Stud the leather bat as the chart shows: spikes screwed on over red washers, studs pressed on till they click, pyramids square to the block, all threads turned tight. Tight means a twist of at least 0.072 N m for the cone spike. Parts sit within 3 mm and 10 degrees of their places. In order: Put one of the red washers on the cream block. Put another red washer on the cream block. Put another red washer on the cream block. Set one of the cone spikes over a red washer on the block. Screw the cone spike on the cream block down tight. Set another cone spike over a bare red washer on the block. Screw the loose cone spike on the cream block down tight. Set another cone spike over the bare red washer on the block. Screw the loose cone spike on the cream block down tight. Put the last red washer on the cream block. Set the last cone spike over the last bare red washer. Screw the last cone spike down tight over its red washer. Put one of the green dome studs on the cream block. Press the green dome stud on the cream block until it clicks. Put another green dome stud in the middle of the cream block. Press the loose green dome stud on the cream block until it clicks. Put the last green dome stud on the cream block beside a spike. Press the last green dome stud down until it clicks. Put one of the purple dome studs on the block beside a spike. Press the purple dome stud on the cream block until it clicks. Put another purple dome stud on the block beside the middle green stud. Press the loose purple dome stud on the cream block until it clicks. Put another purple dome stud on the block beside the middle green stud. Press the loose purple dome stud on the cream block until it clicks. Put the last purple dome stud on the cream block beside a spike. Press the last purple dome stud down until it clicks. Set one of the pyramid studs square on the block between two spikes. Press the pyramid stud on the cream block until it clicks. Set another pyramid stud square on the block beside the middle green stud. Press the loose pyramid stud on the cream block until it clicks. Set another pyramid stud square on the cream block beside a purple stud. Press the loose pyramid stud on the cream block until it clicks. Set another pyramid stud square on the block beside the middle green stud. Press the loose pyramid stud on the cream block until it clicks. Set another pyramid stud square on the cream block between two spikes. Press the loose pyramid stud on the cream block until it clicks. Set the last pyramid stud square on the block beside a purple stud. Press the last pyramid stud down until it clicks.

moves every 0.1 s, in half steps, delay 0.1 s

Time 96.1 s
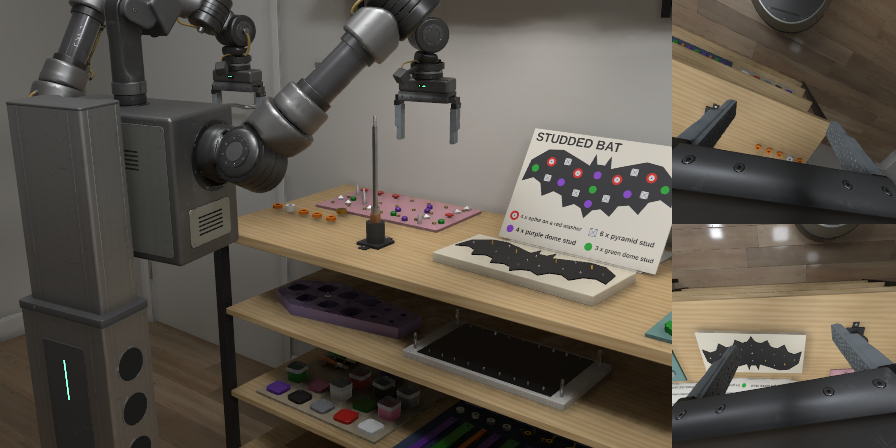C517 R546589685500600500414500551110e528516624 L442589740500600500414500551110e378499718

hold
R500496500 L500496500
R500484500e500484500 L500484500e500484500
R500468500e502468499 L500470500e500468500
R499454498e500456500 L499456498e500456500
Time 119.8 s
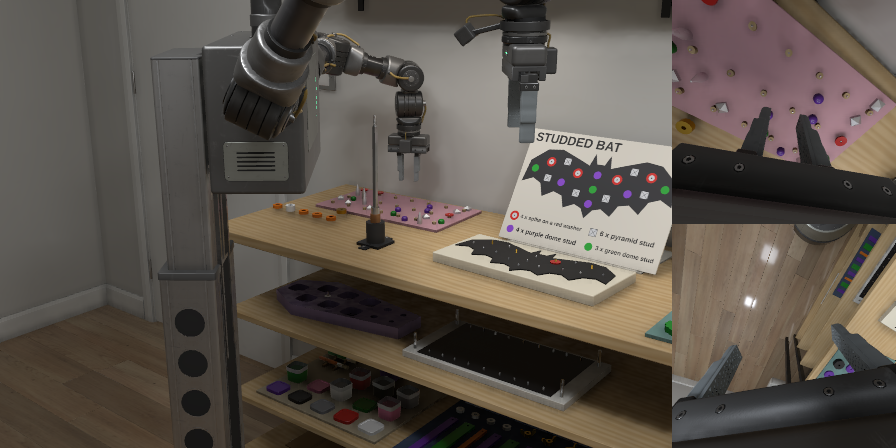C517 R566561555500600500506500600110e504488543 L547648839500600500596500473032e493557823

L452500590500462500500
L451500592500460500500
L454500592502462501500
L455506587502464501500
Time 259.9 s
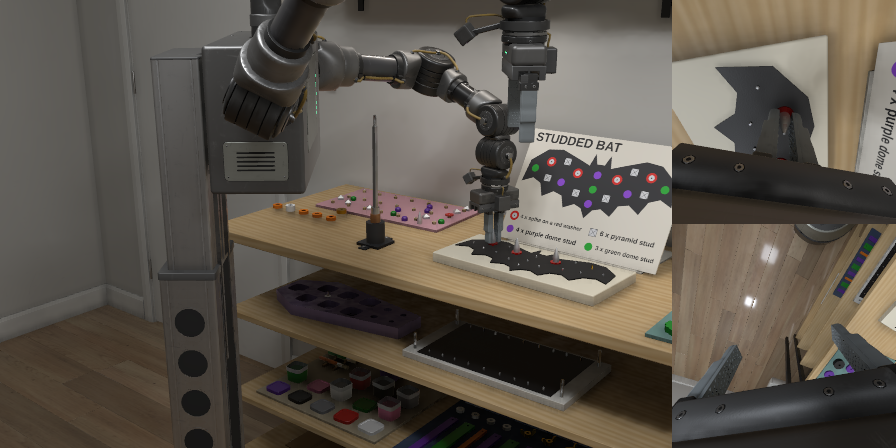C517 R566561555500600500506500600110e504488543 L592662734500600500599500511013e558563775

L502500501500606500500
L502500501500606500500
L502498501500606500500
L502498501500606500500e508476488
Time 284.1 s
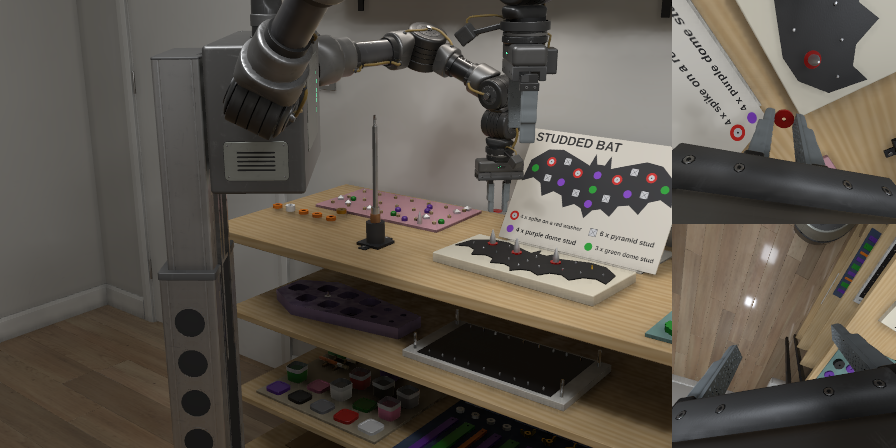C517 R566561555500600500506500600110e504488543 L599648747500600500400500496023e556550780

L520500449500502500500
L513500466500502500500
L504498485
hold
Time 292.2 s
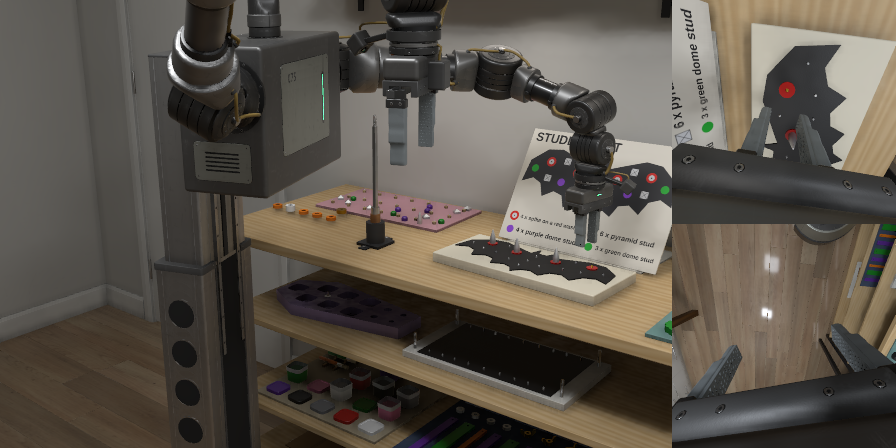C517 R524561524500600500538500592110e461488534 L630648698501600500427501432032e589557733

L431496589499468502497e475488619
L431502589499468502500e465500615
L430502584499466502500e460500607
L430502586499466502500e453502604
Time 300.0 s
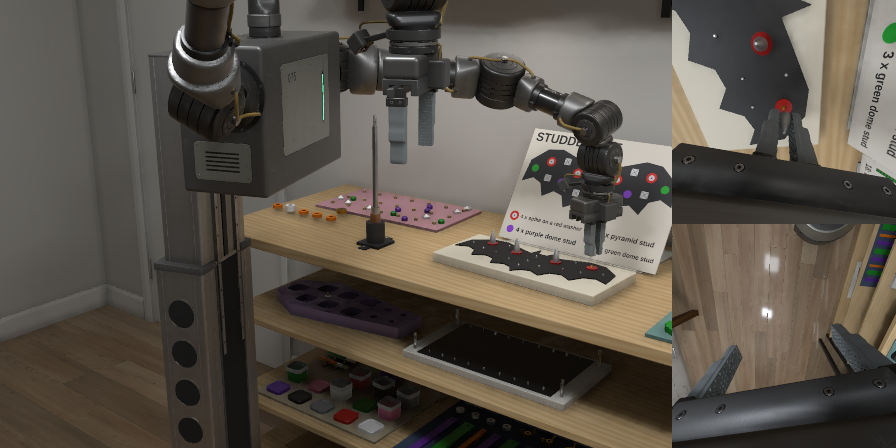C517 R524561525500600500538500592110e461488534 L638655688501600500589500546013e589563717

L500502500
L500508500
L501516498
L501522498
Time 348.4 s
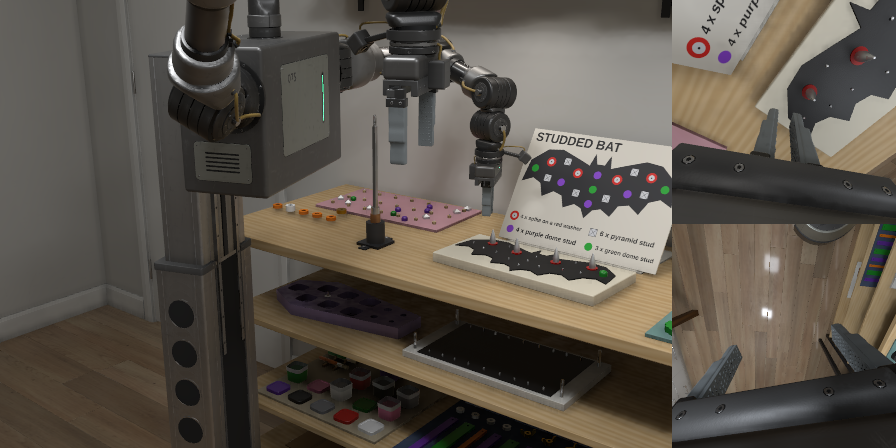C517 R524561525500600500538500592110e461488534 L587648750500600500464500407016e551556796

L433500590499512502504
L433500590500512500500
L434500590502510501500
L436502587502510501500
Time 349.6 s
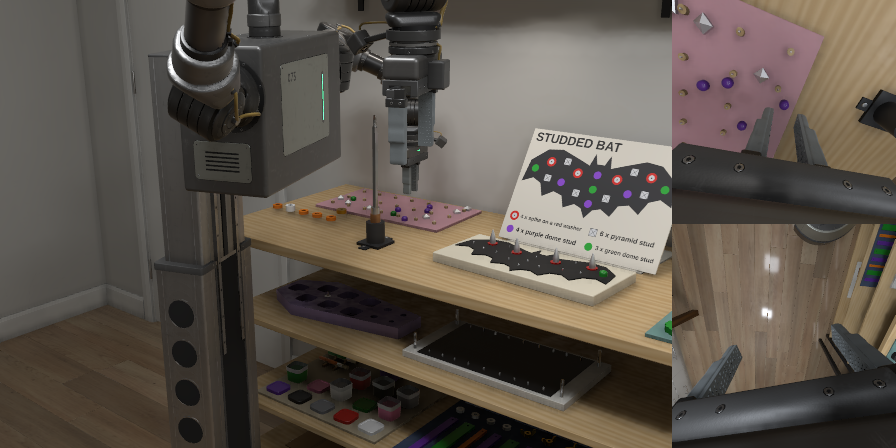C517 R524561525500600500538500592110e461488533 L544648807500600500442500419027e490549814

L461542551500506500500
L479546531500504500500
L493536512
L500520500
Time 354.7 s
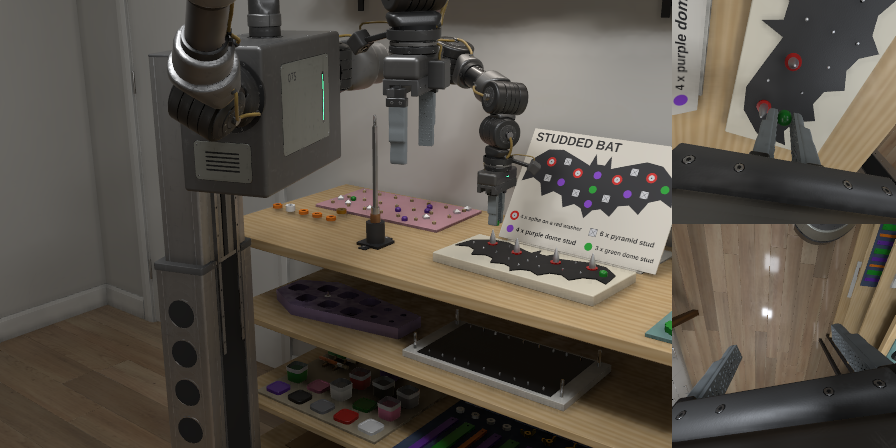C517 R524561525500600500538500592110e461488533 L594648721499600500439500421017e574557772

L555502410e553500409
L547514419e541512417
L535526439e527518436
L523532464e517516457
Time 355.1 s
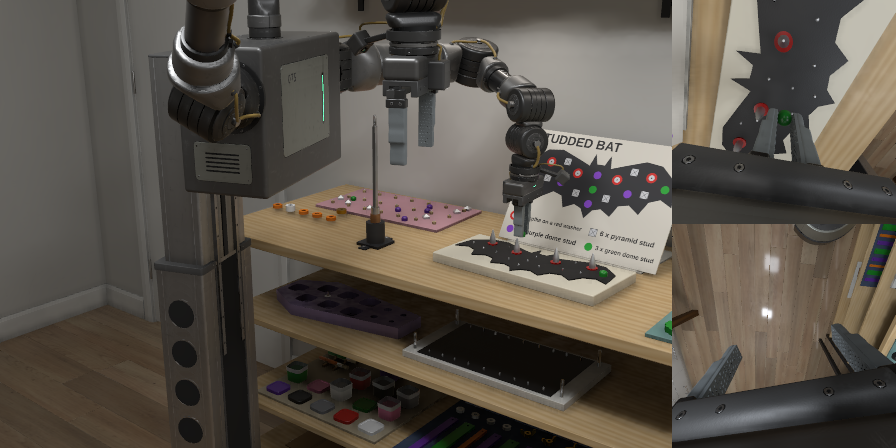C517 R524561524500600500538500592110e461488533 L605652703499600500439500421017e583558754

L510530487
L501516498
L500504500
hold
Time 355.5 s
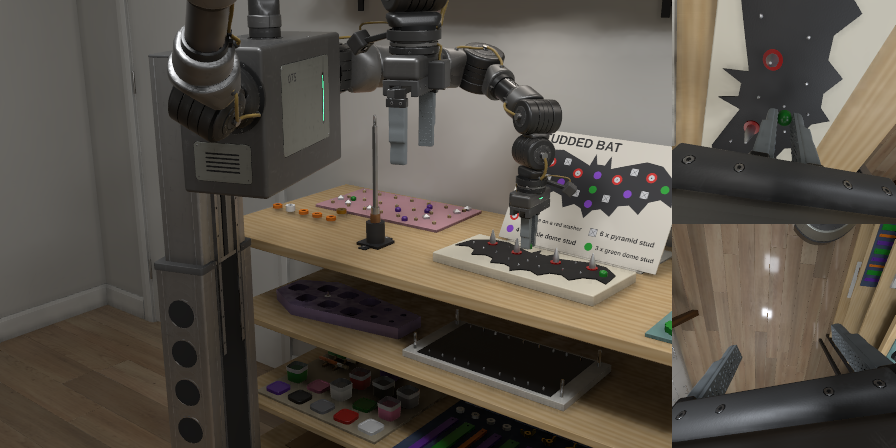C517 R524561525500600500538500592110e461488534 L606655702500600500439500421017e584560752

hold
L500508500
L500518500
L500528500
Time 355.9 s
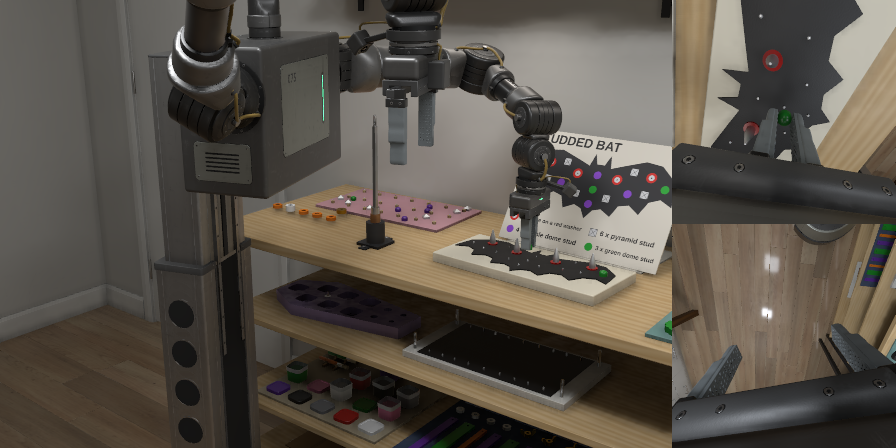C517 R524561524500600500538500592110e461488534 L606657702499600500439500421017e584561752

L500530500
L500524500
L500516500
L500510500
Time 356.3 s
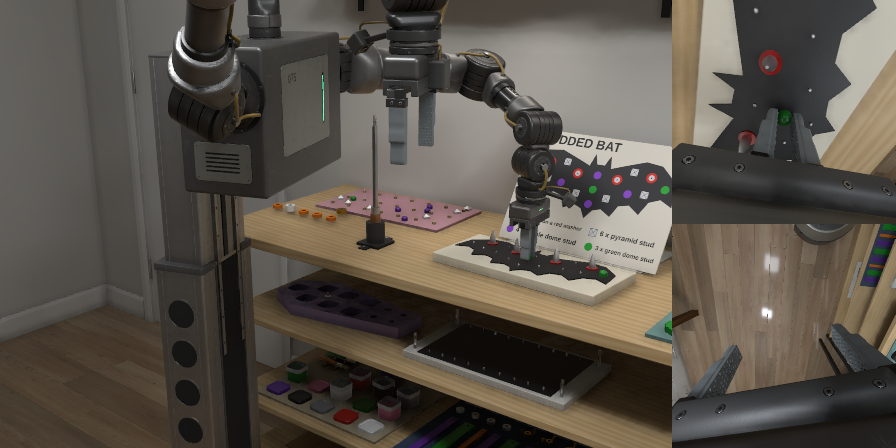C517 R524561524500600500538500592110e461488534 L606662702499600500439500421017e584564751

L500508500
hold
hold
hold
L500502500500500500510
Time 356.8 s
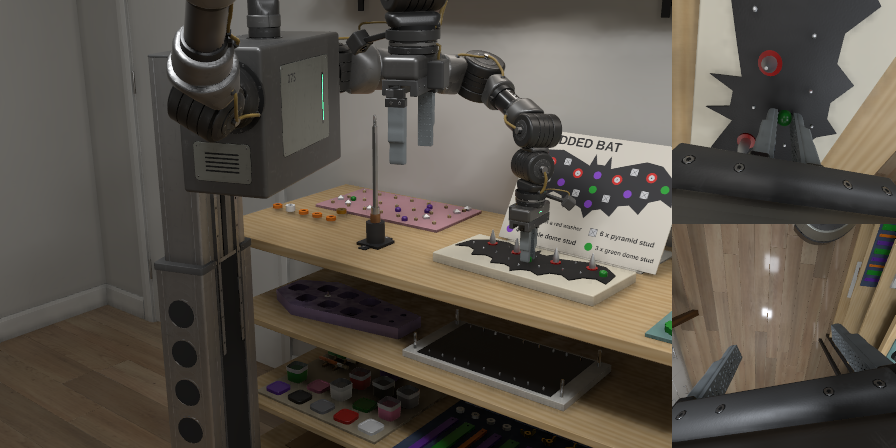C517 R523561524500600500538500592110e461488534 L606663702500600500439500421017e584565750

L500500500500500500507
L500492500
L498482499
L497482497
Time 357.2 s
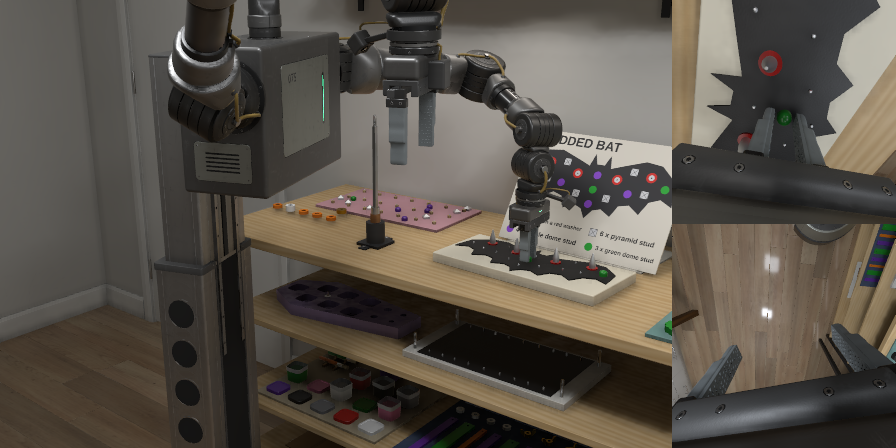C517 R524561525500600500538500592110e461488534 L606661702500600500439500421024e584564751

L496486494
hold
hold
hold
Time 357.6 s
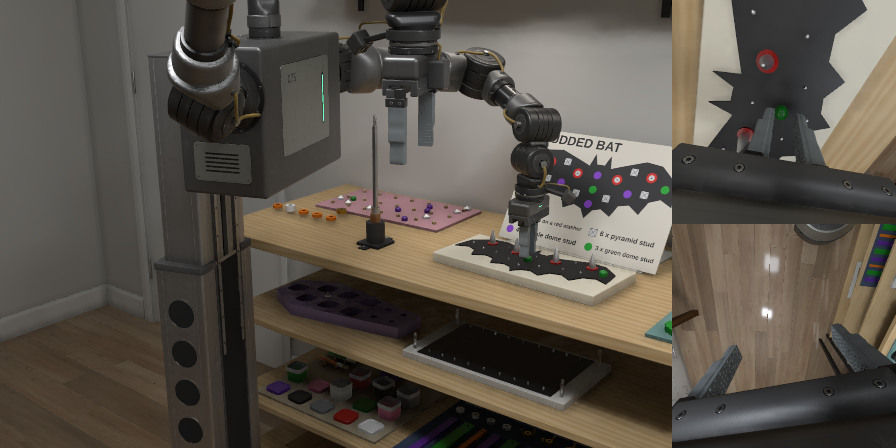C517 R524561524500600500538500592110e461488534 L605659701500600500439500421024e584563751

L500500500500500500476
hold
hold
hold
hold
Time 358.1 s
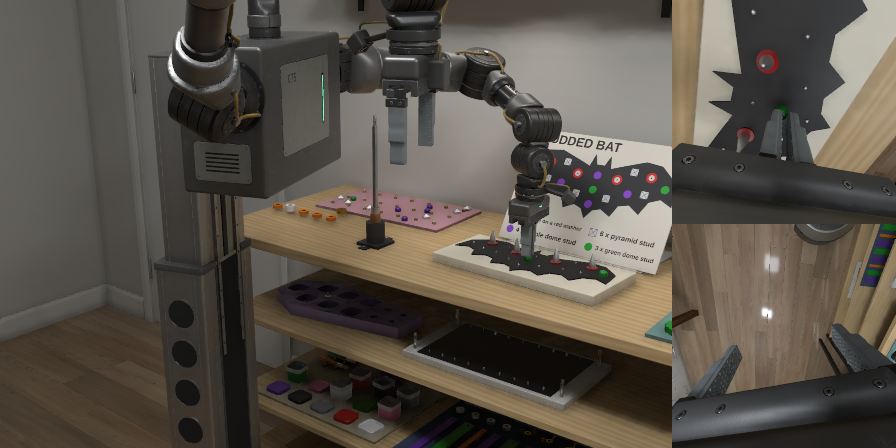C517 R524561524500600500538500592110e461488534 L605659701500600500439500421000e584563750

hold
L498502499
L498506499
L500508500
hold
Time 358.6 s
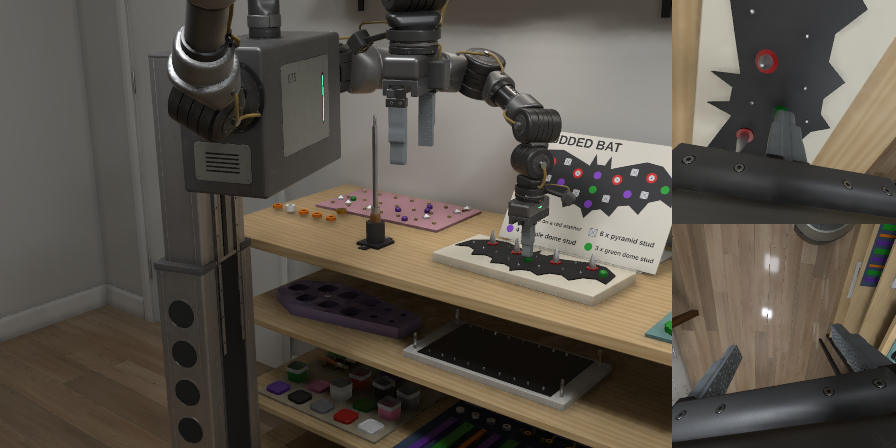C517 R523561524500600500538500592110e461488534 L605660701500600500439500421000e584563750

hold
hold
L499508502
L499512502
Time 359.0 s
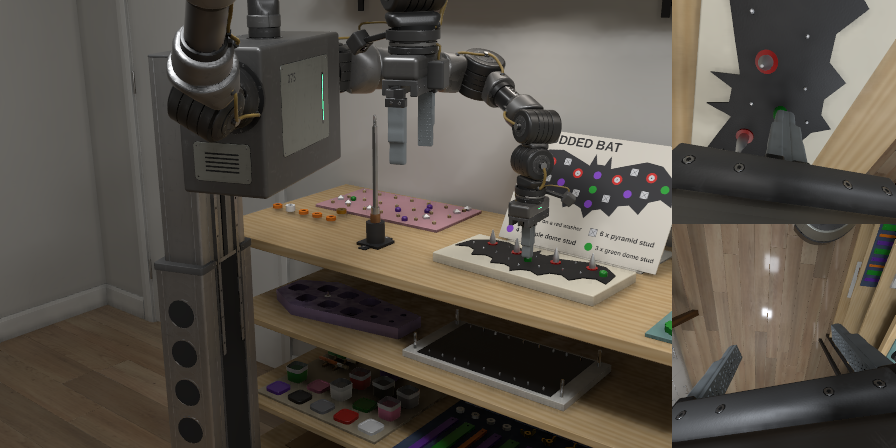C517 R523561524500600500538500592110e461488534 L605660701500600500439500421000e584564750

L499514502
L499518502
hold
hold
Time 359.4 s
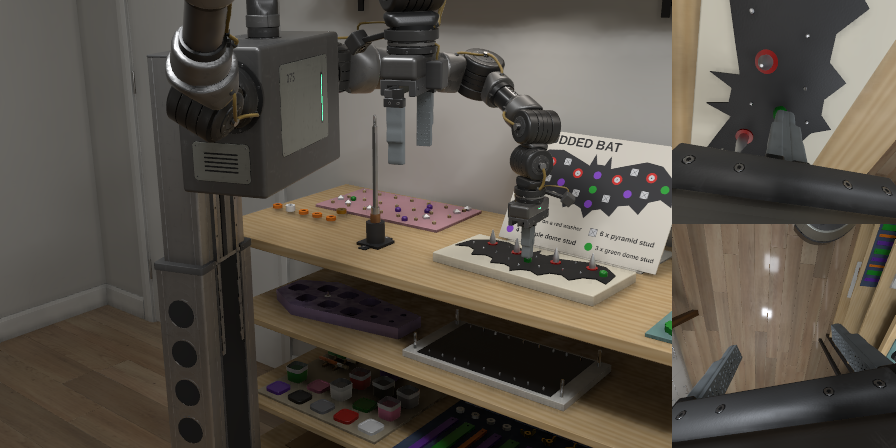C517 R523561524500600500538500592110e461488534 L605661701500600500439500421000e584564750

L500510500
L500504500
L500502500
hold
hold
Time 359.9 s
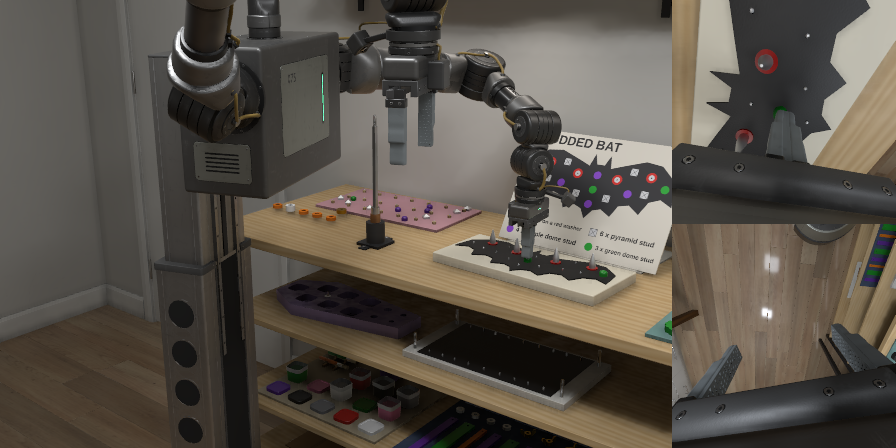C517 R524561525500600500538500592110e461488534 L605661701500600500439500421000e584564750

L500488500
L499472504
L493452512500498500500
L483440528500494500510
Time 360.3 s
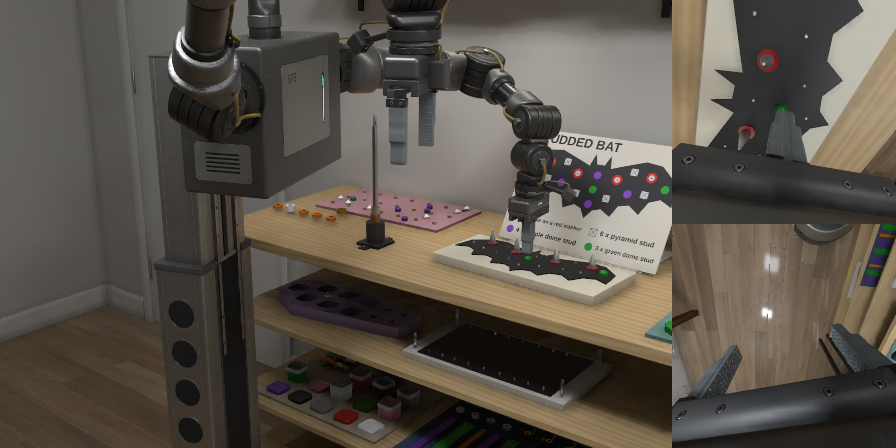C517 R524561524500600500538500592110e461488534 L604653702500600500440500420000e583561753

L468450554500488500506
L452472578500484500507
L444492592500482500500e452490591
L444498594500480500500
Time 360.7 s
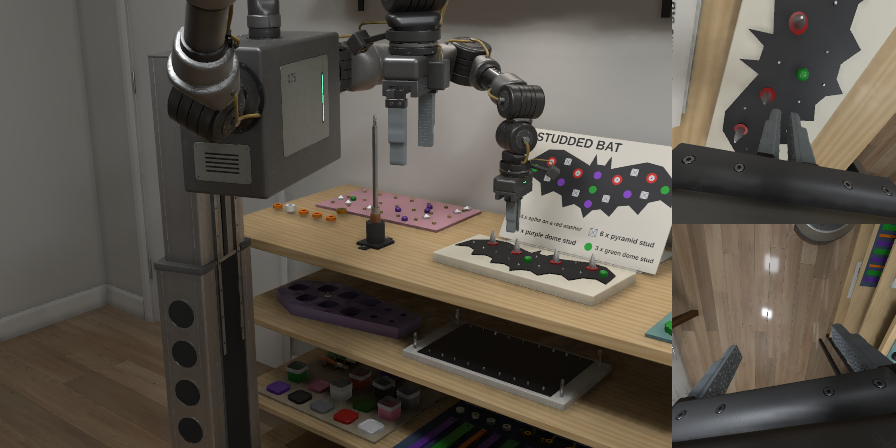C517 R524561525500600500538500592110e461488534 L594648719501600500450500413004e576557769

L444500594499480502504
L442502593501480503505
L442500593502480501500
L443500591500480500500
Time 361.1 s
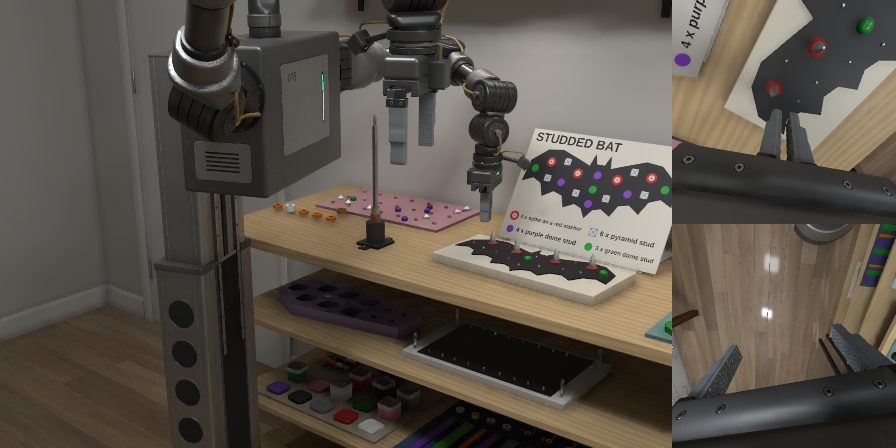C517 R524561524500600500538500592110e461488533 L584648736500600500462500408008e561557787

L442500593500480500500
L444500594500480500503
L444500594499480502500
L444500594499480502500
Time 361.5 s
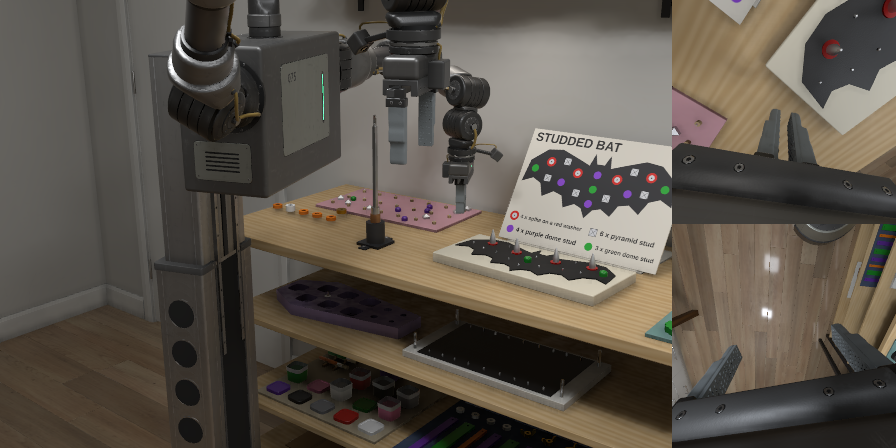C517 R524561525500600500538500592110e461488533 L572648756500600499476500403011e540557803

L442500593502480501500
L443500591502480501504e392498539
L443500591500480500500e392494533
L444500594500480500500
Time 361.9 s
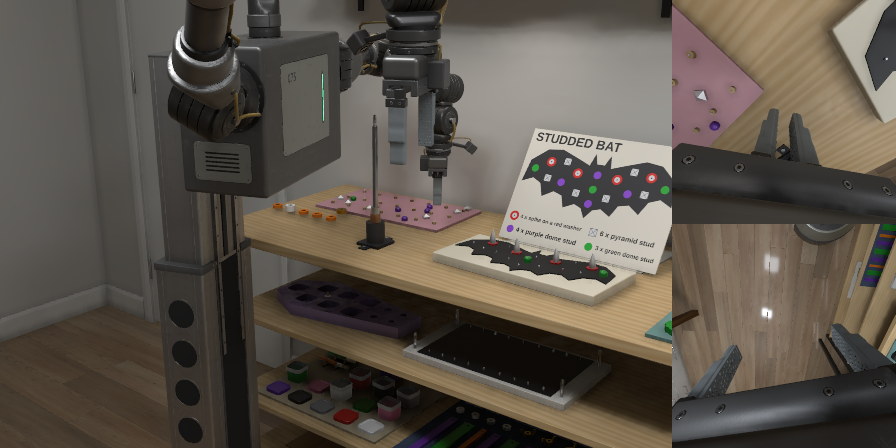C517 R524561525500600500538500592110e461488533 L558648779500600499493499400015e517556812

L444500594502482501500
L444500592500482500503
L444500594500480500500
L444500594500478500500e416490501
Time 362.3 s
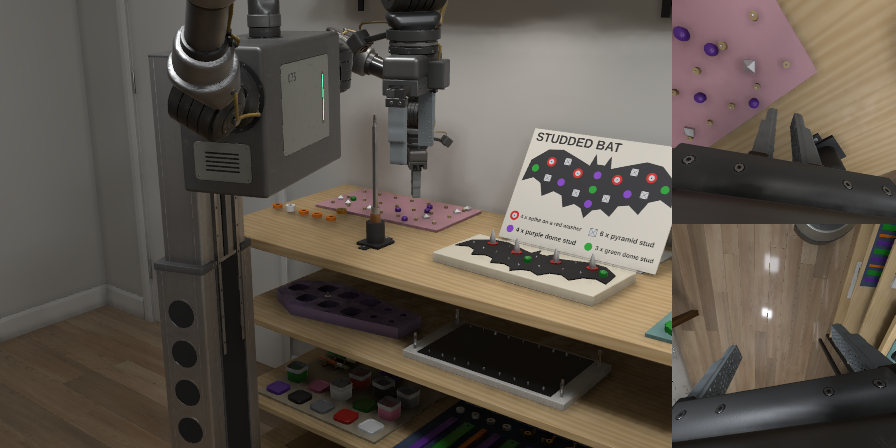C517 R524561525500600500538500592110e461488533 L546648799500600499507499400018e496552814

L443500591500480500500e422498497
L443500591502480501504
L444500594502480501500
L444500592500480500500
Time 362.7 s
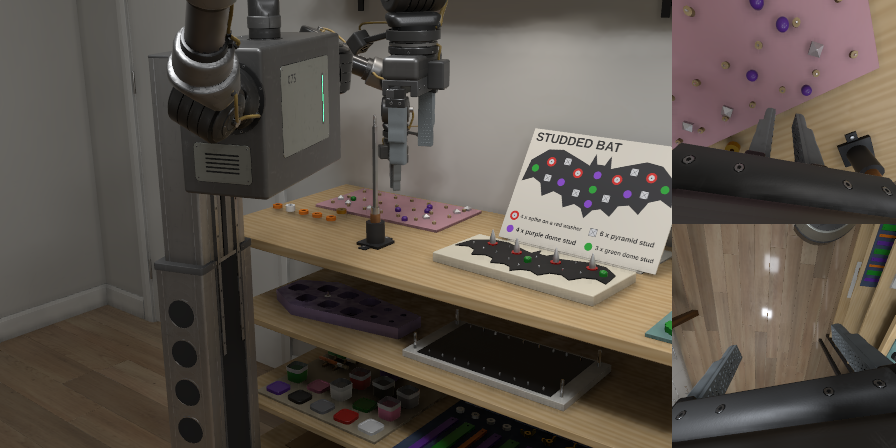C517 R523561525500600500538500592110e461488534 L535648816500600499520500402022e482551814

L442500593500480500500e457494494
L444500592503480499503e468498494
L444500594503480499500e476502495
L444500594502480501500
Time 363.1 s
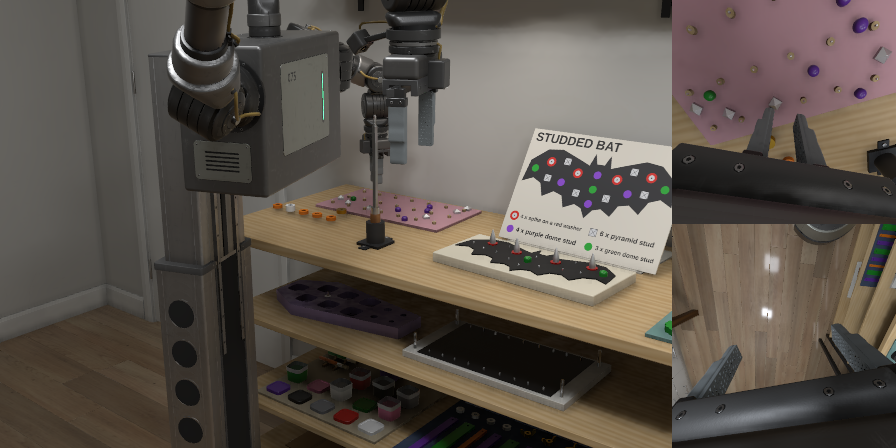C517 R523561525500600500538500592110e461488533 L522648838500600500536499407025e475550812

L444500592500480500500
L446508588502482501503
L457526571502486501500
L469542550502490501500
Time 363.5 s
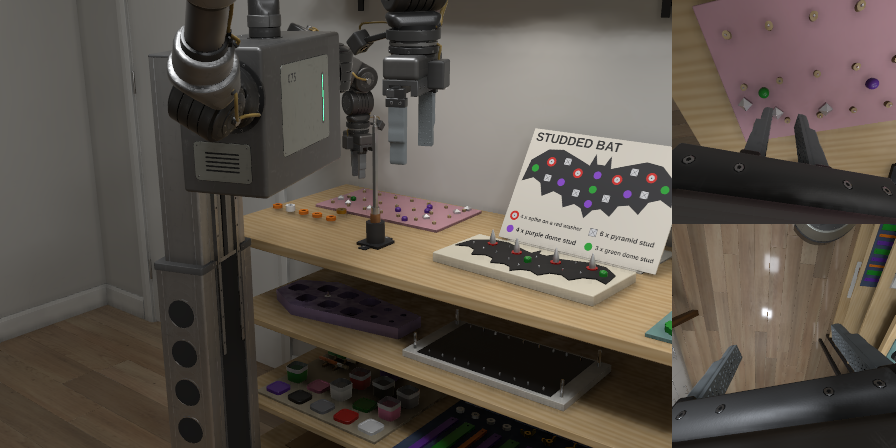C517 R523561525500600500538500592110e461488534 L512650854500600500546500411028e477552813

L485544528500494500500
L496534509
L502518501
hold
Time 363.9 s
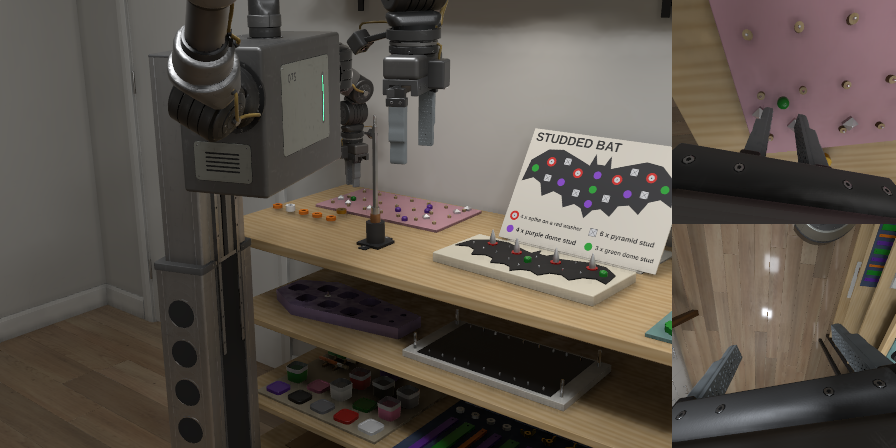C517 R524561525500600500538500592110e461488534 L510658858500600499548499412028e480557813

hold
hold
L500508500
L499516502
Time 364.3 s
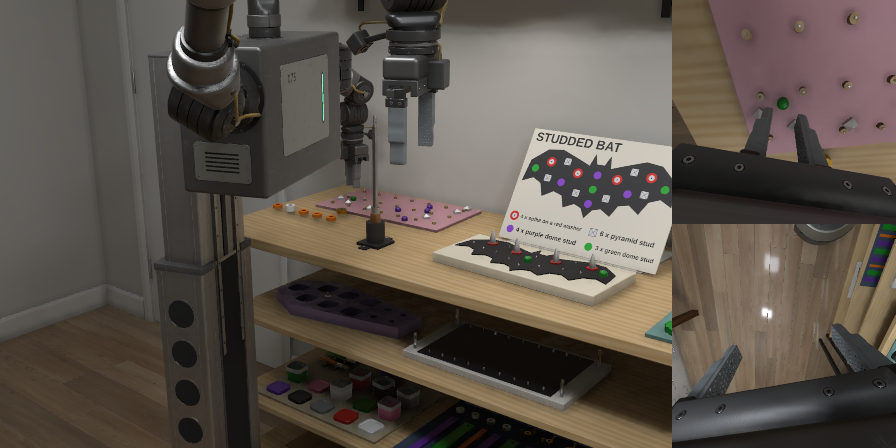C517 R523561525500600500538500592110e461488534 L510659858500600499548500412028e480557813

L499526502
L499532502
L502532501
L502528501
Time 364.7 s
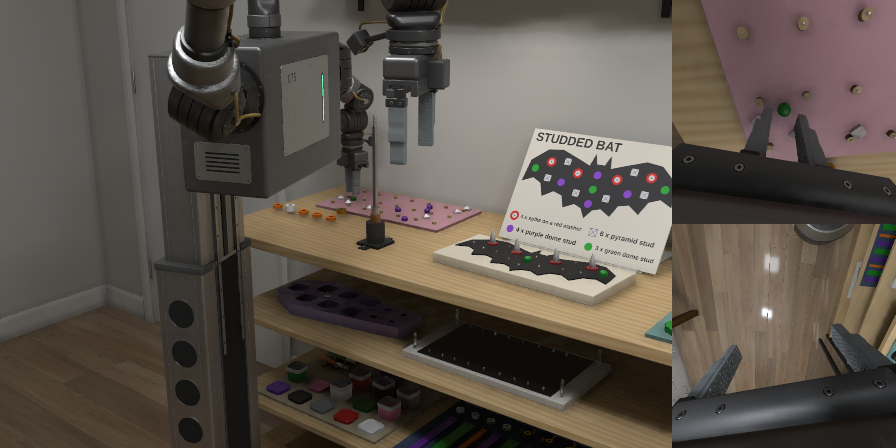C517 R524561525500600500538500592110e461488534 L510665858500600499548499412028e483562813

L500520500
L500514500
hold
hold
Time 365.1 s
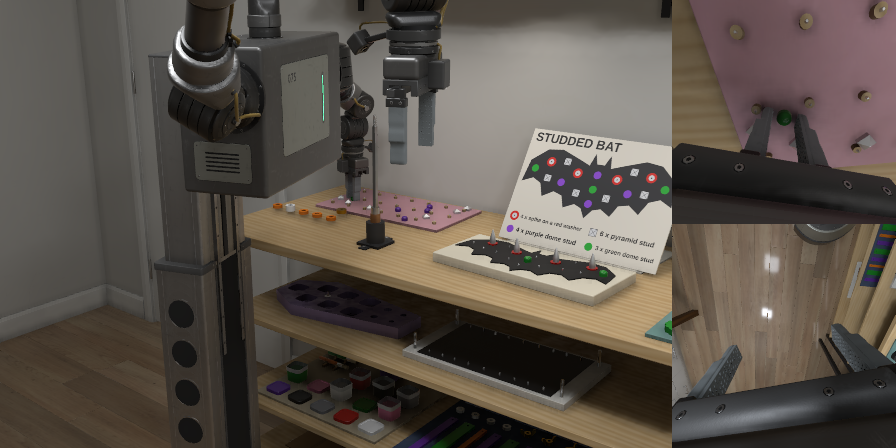C517 R524561525500600500538500592110e461488534 L510668858500600499548500412028e484564813

hold
L498500499502500501472
Le494508500
hold
hold
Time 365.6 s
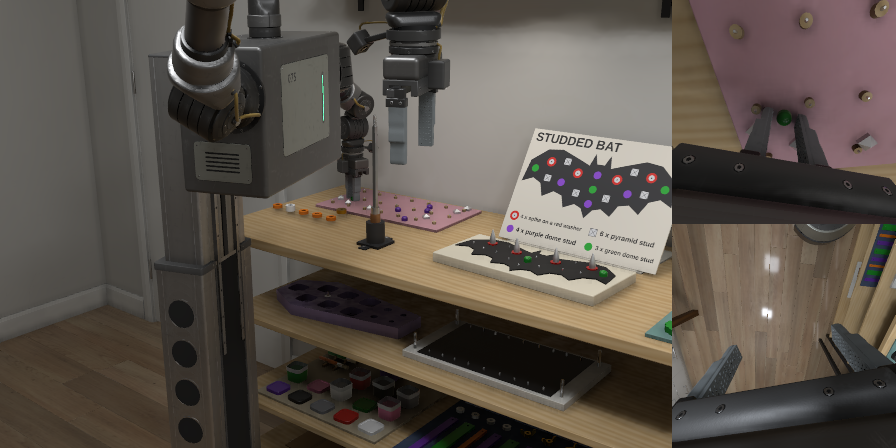C517 R524561525500600500538500592110e461488533 L510668858500600500548500412017e483565813

hold
hold
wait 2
L500486500
L500470500
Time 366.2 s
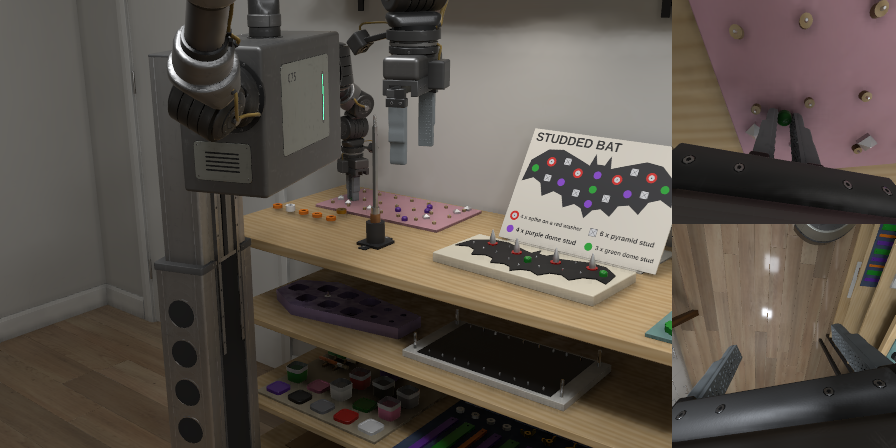C517 R524561525500600500538500592110e461488533 L510668858500600500548500412017e483564813

L500446500
L502430494
L515424474
L530432452
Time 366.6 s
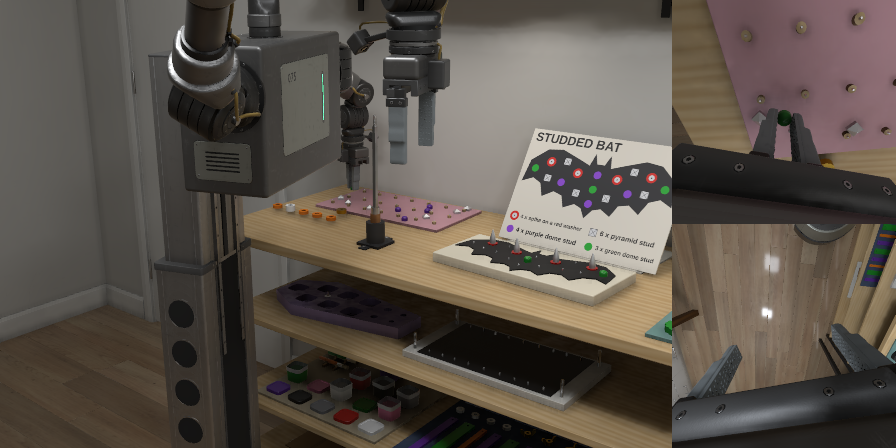C517 R524561525500600500538500592110e461488533 L510656857500600501548501413017e478554813

L545456430498500499500
L554484416e484496498
L559500409e494514500
L559502409
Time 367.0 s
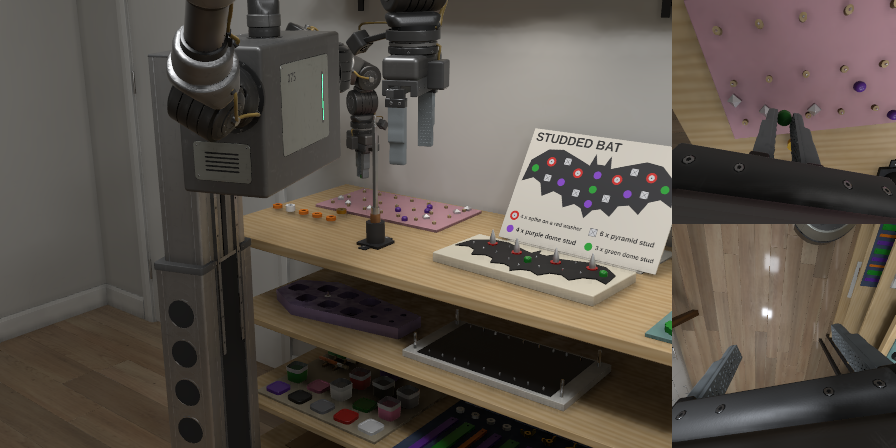C517 R523561524500600500538500592110e461488534 L520648842500600501548501412017e475551812

L559500409
L557500409
L557500411
L557500411e551490507
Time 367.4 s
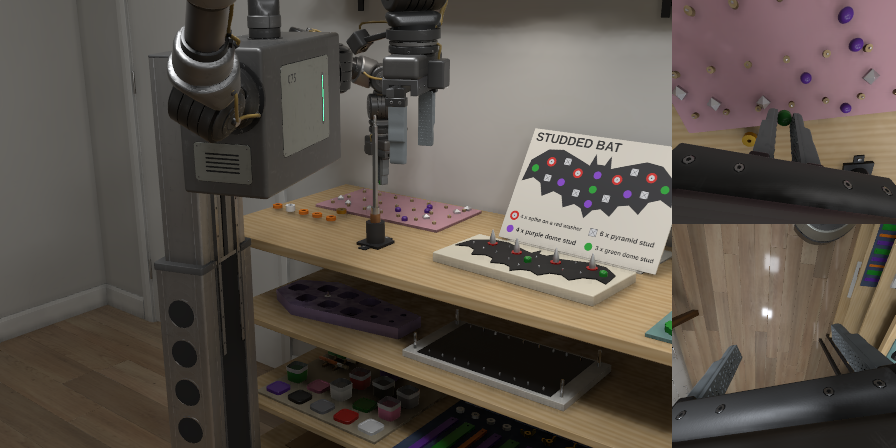C517 R523561525500600500538500592110e461488534 L533648822500600500548500413017e480553813

L557500409e560494506
L557500409
L557500409
L556500408
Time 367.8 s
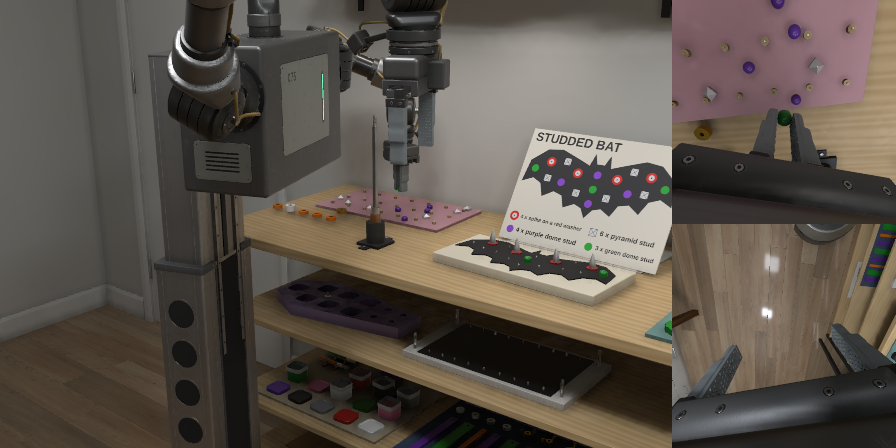C517 R524561525500600500538500592110e461488533 L546648801500600500548500413017e494552814

L556500408
L556500408e592514491
L556500408e594516485
L556498408
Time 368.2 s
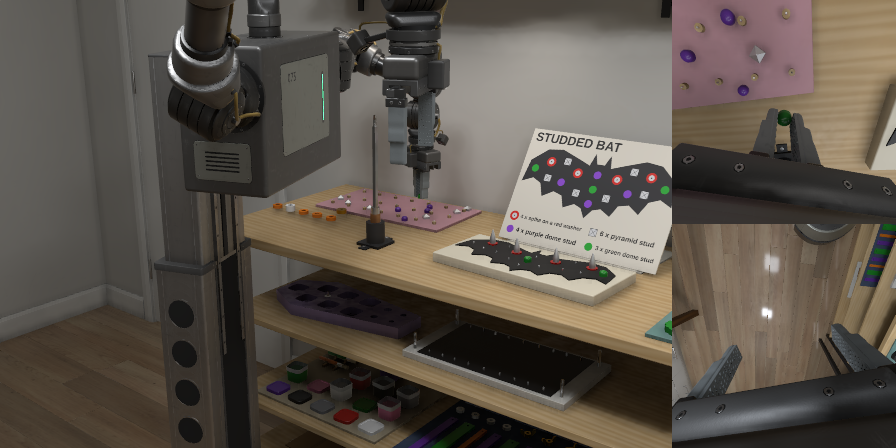C517 R524561525500600500538500592110e461488533 L557648784500600500548500413017e513555813

L554498407
L552500406
L550500406
L550500406
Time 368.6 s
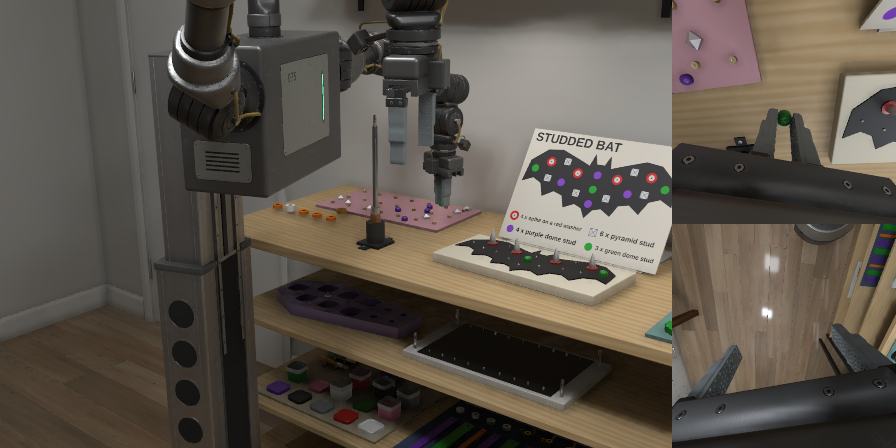C517 R524561525500600500538500592110e461488533 L568648764500600500548500413017e536556805

L548500405
L544502405e598502436
L535514417
L529526438
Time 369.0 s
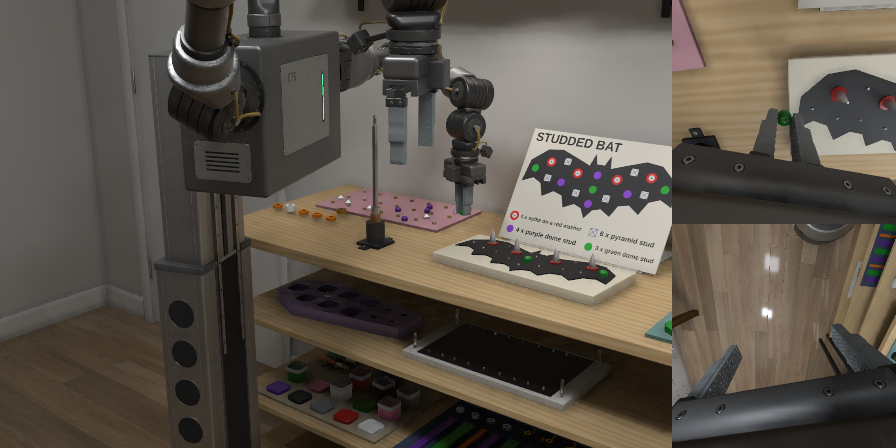C517 R524561524500600500538500592110e461488533 L579649742500600500548500412017e556557792

L514534465
L505528487
L501516498
hold
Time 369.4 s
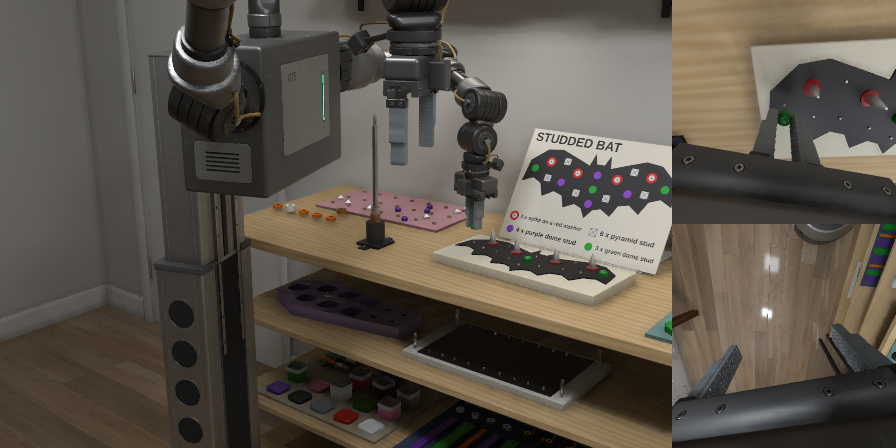C517 R524561525500600500538500592110e461488533 L581655737500600500548500413017e561560788

L500500500
hold
L500502500
L499508502
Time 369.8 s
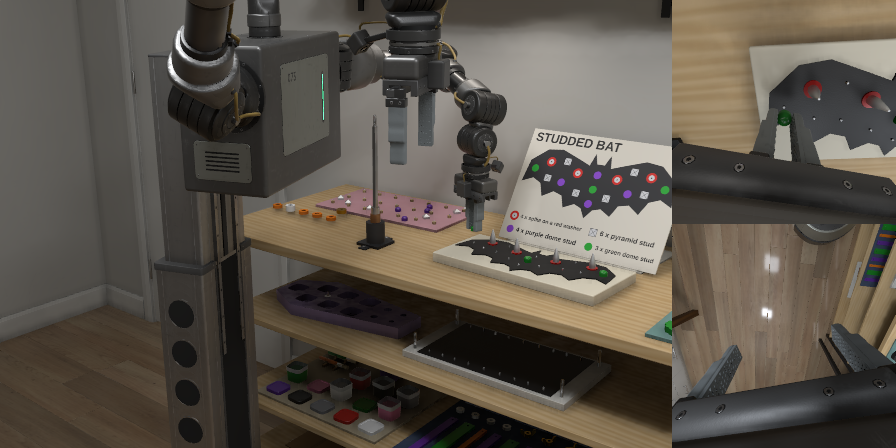C517 R524561524500600500538500592110e461488533 L581655737500600500548500413017e561560788

L497516501
L498524499
L501528498
L501524498
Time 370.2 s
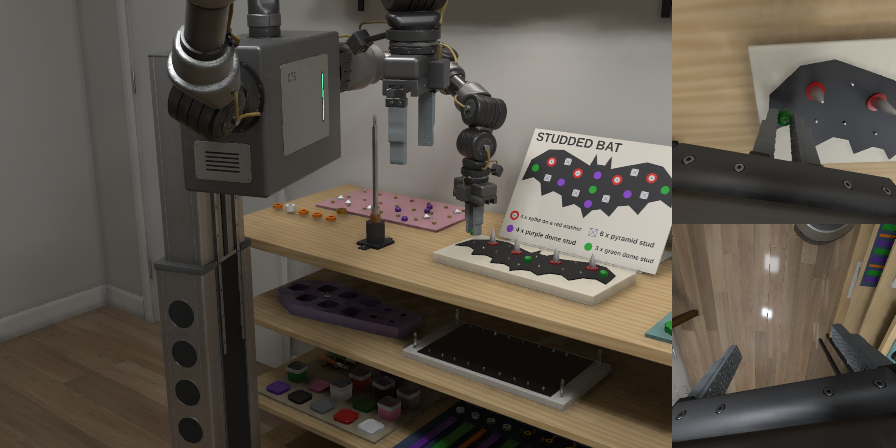C517 R523561525500600500538500592110e461488533 L581660737500600500548500413017e561562787

L500516500
L499510502
L500508500
hold
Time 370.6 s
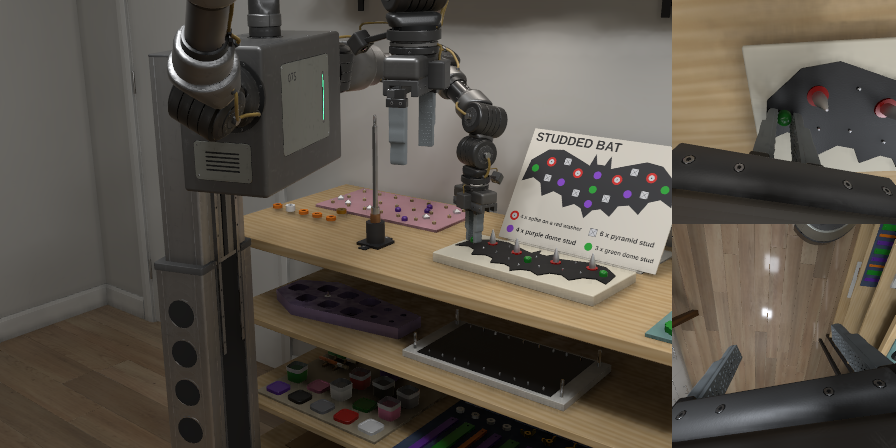C517 R524561525500600500538500592110e461488533 L581663737500600500548500412017e562563786

hold
hold
L500502500500500500510
L500500500500500500507
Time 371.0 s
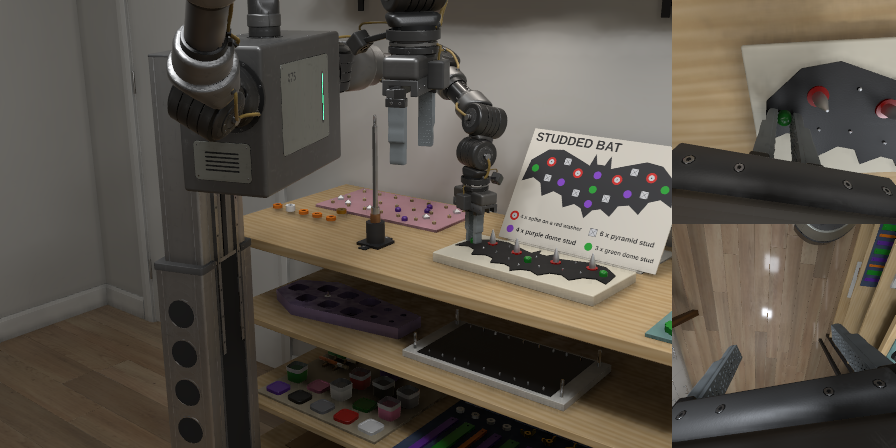C517 R523561524500600500538500592110e461488533 L581663737500600500548500412017e562563786

L500492500
L500482500
L501482496
L504486495
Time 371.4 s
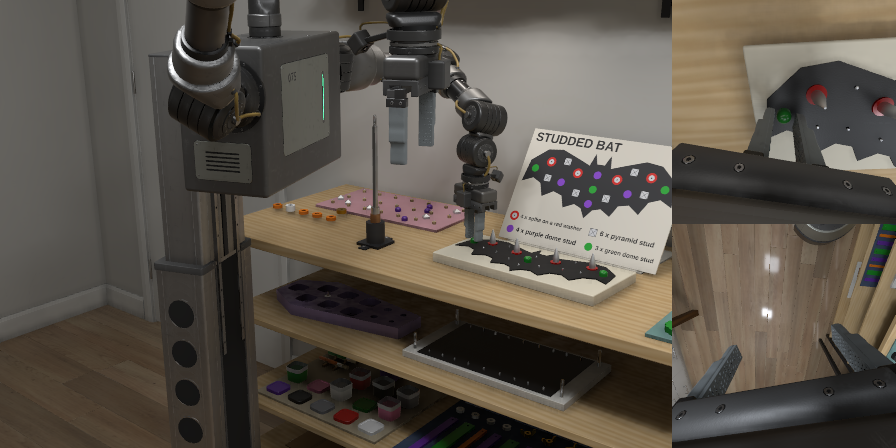C517 R523561525500600500538500592110e461488533 L581660737500600500548500413024e561562787

hold
L501498498
hold
L500500500500500500476
